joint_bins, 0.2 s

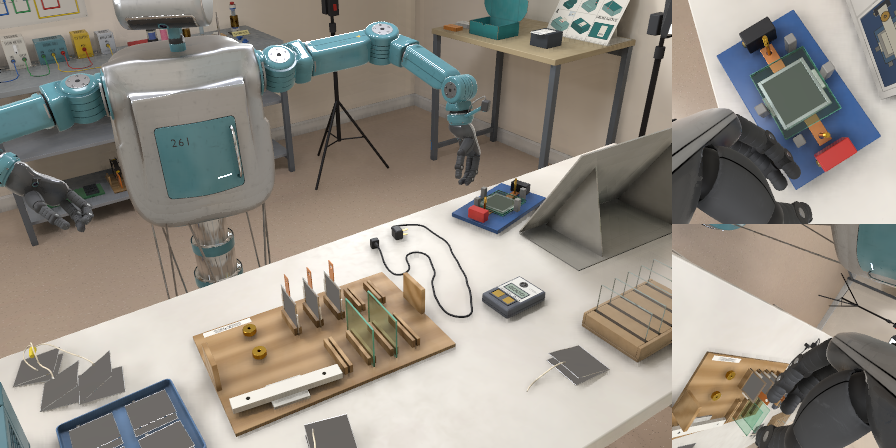R joints 74 75 -59 104 125 -63 -142, 494 -281 271, 80 42 -43, -59 70 -41, 22, tips 15 29 125, 24 65 125, 6 66 125. L joints 62 100 -75 84 105 -61 104, 359 614 111, 51 -54 -67, 27 -64 72, 22, tips 15 -28 124, 24 -65 125, 6 -66 125. Torso joints 389. Base. Camera 1555 -124 785, -82 27 -50, 34 94 -6

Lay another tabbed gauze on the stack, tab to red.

128 128 128 128 128 128 128 58 128 128 128 128 128 128 128 128 128 128 125 131 133 123 128 109 59 128 128 128 128 128 128 128 128 128 128 128 128 128
